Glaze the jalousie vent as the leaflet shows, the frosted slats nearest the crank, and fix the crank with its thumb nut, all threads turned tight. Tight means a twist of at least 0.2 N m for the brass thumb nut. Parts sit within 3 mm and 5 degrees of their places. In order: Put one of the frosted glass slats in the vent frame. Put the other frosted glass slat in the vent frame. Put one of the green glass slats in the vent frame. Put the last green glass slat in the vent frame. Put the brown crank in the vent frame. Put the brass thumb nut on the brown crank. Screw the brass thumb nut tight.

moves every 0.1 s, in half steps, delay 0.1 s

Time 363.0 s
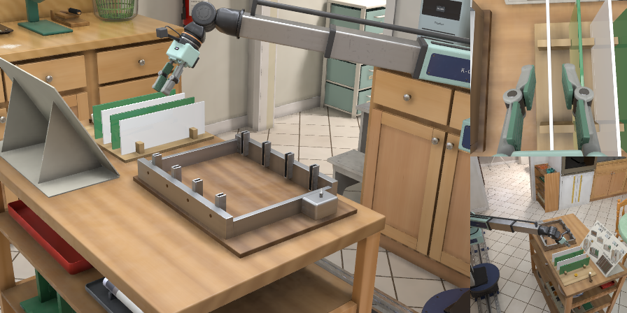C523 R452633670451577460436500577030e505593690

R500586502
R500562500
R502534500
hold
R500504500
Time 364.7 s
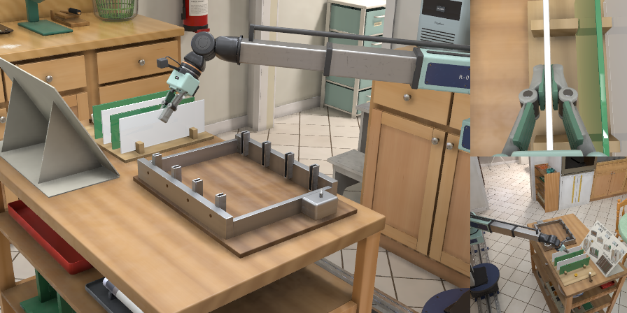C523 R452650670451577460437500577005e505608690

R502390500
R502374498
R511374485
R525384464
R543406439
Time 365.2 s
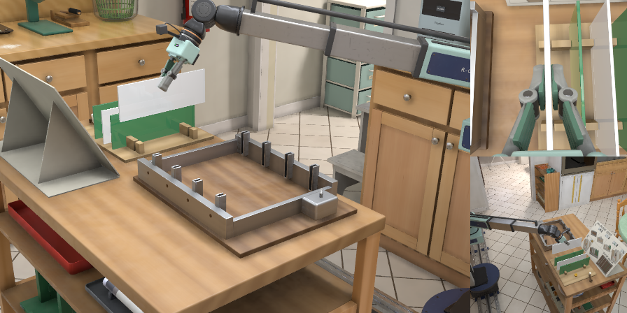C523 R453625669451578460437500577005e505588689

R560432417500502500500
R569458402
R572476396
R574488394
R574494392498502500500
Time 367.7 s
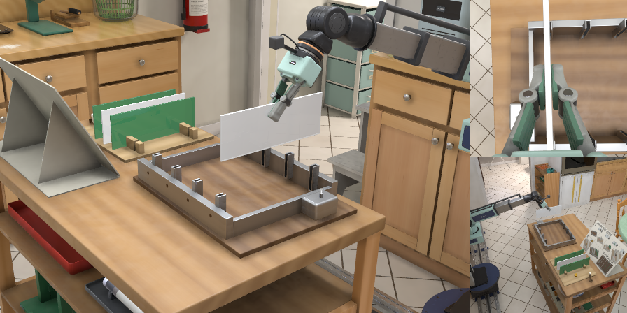C523 R522613571450577461439500579005e573577604

hold
R500512500
R498530500
R498552500500502500500
R498568500
R498566498
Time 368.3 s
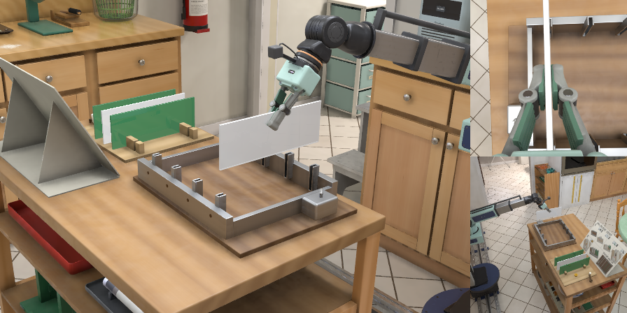C523 R522620571450577461440501580005e572581604

R500558500
R500540500
R502528502
R500514500
hold
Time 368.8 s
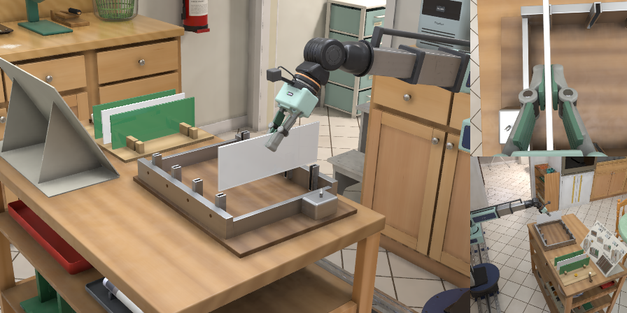C523 R522631571449577462440500580005e573591604

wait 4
R502496500
hold
hold
hold
R502500502500500502500
R502502502
R502508502
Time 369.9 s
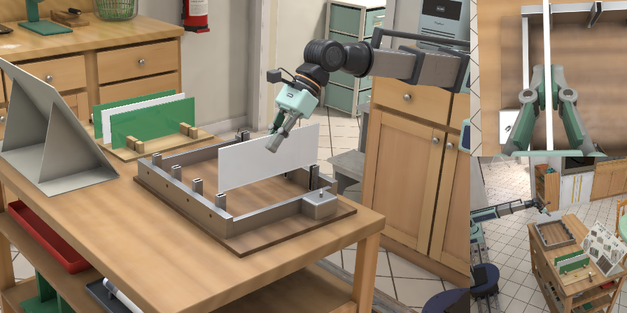C523 R522631571449577462440500580005e573592603

R500512502
R500518500
R500524500
R502538500
R502548502
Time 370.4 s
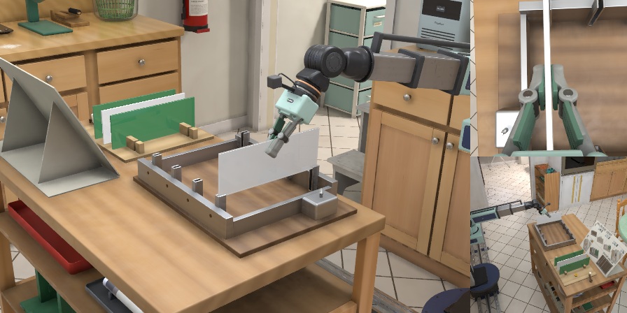C523 R522635571449577462440500580005e573595604

R502554502
R500552500
R500542500
R500528500
R502514502
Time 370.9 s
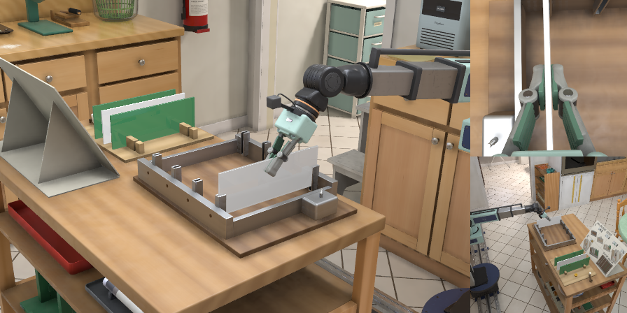C523 R522646571449577462440500580005e573605604

R502504502
hold
hold
R500500500500500500524
hold
hold
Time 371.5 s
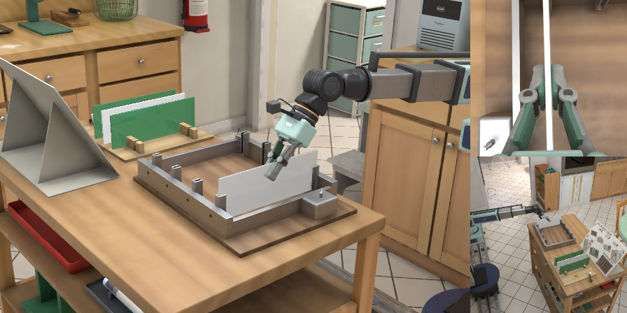C523 R522648571449577462440500580006e573606604

hold
hold
hold
R502490502
R506474504
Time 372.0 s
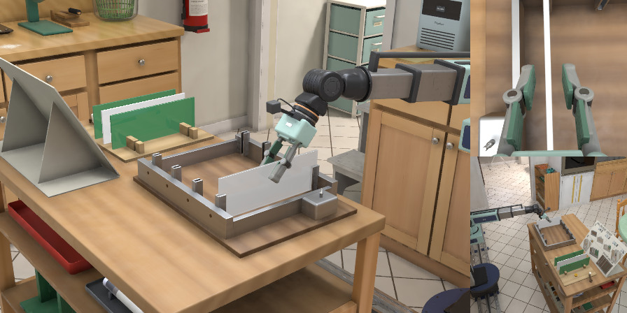C523 R522648571449577462440500580030e573606604

R511448509
R515420515
R506406532
R486408555
R462424579
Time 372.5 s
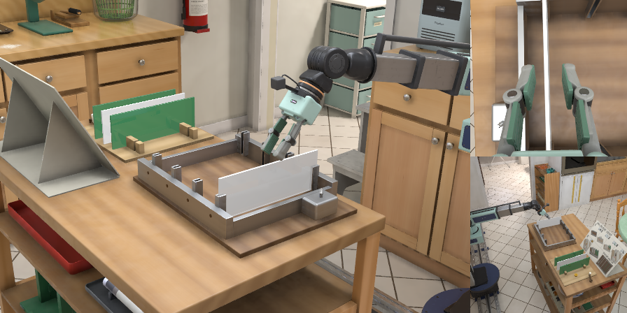C523 R524633575449577462440500580030e575596606

R445440592
R433456599
R428468602
R426476602500498502500
R424480602
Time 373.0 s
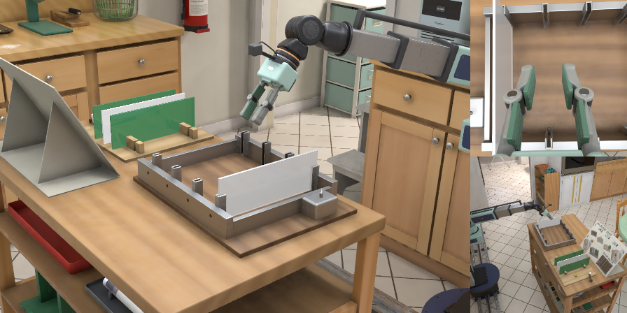C523 R510622596449577462440500580030e564584622

R424482602
R422484602
R422486604500498500500
R422486604
R422486604
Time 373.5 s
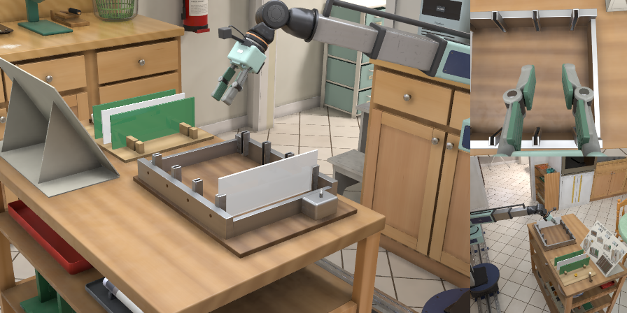C523 R493618618449577461439500579030e548581642

R424486602
R424486602
R424486602500498502500
R424486602
R422486602
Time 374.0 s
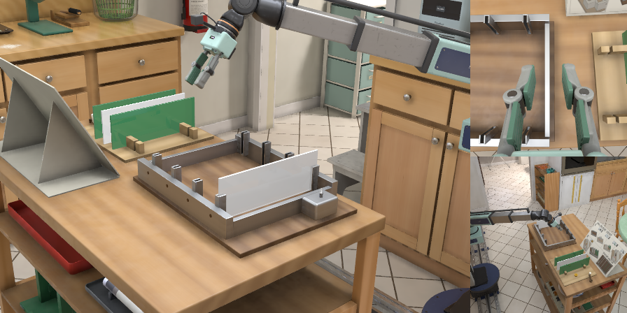C523 R475615641449576460438500578030e530578662

R422486602
R422486602500500500500
R424486602
R424486602498498500500
R424486602
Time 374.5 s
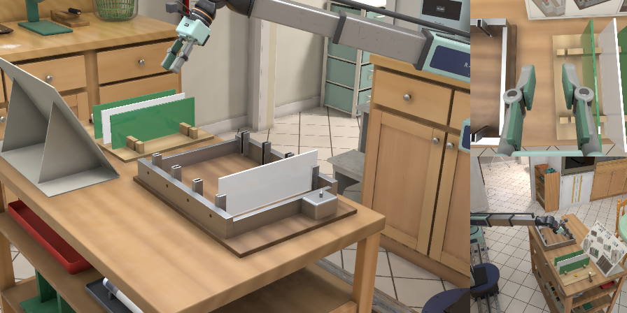C523 R458612664450576459437500578030e512575682

R422486604
R425486598
R432488587
R447490570
R464492549
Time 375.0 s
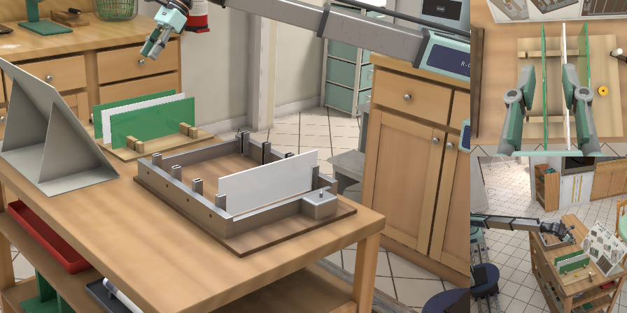C523 R441609685450576458437501577030e495571703

R478496530
R491498515
R496500504
hold
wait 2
R500516498
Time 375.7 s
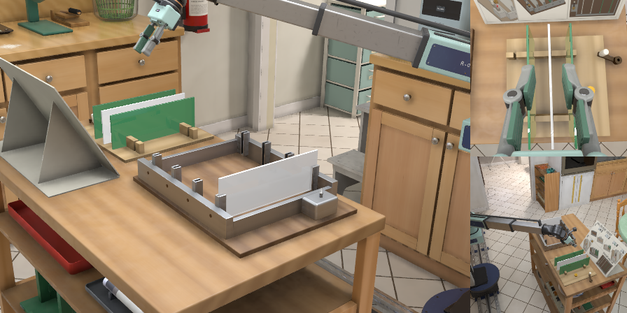C523 R437608690450576459437500577030e490570709

R500534498
R498562498
R496582498
R496600498
R496612496
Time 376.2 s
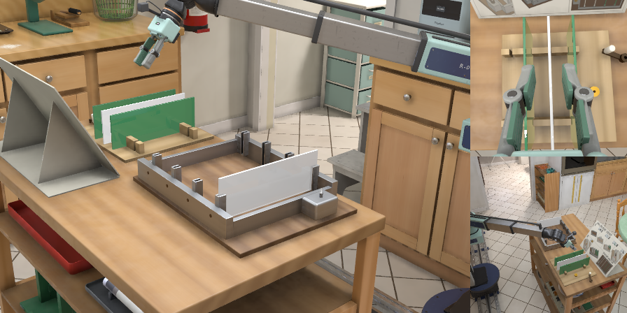C523 R437619690450576459437500577030e490579708

R496616496
R498614498
R498600500
R500584500
R500566500
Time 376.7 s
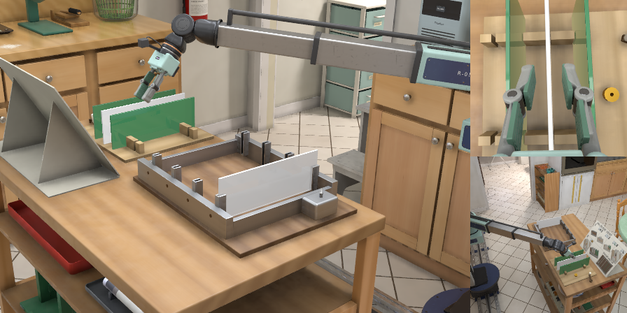C523 R436644689450576459437500577030e489601708

R500548500
R500528500
hold
hold
hold
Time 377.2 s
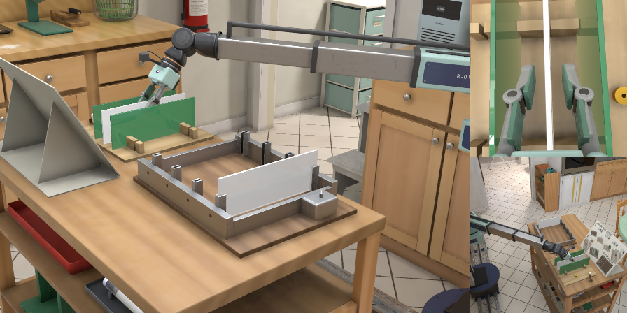C523 R436652689450576459437500577030e489610708

R500500500500500500470
hold
hold
hold
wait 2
R500490500
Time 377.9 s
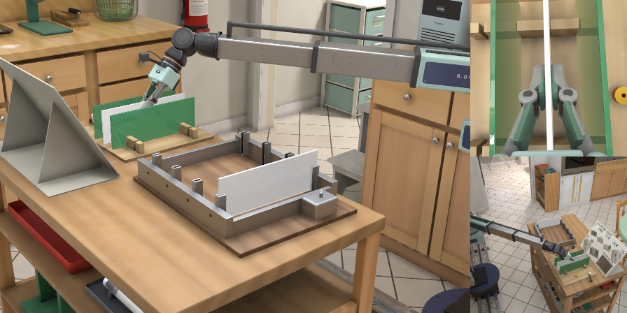C523 R436652689450576459437500577005e489610708

R500472500
R500444500
R502414500
R506394494
R515382481
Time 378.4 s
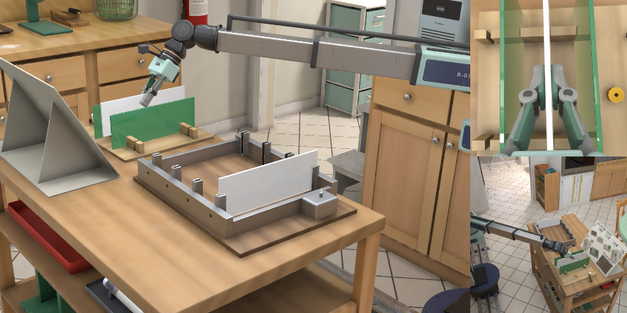C523 R436644689450576459437500577005e489603708

R531392458
R549414432
R562442413
R571466400500502500500
R574482396
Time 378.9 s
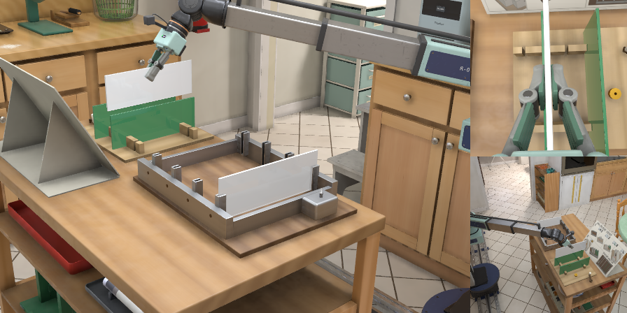C523 R444623679450576459437500577005e497584698

R576492394
R576498394
R574498392500500500500
R574498394500502500500
R576498394
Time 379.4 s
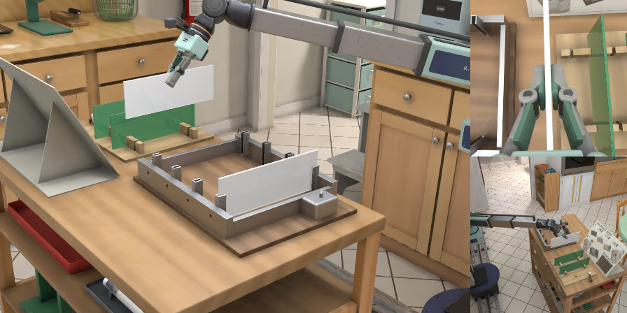C523 R460621656449576460438500578005e514583677

R576498394
R576498394
R576496394498502500500
R576496394
R576496394
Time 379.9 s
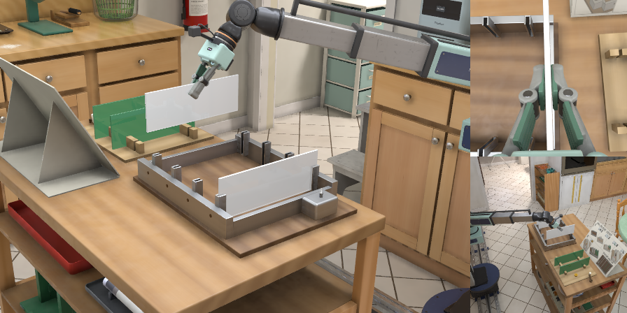C523 R477621632449576460439500579005e531583656

R574498394500500500500
R574500394
R574502394
R574506394
R574514396500500500500
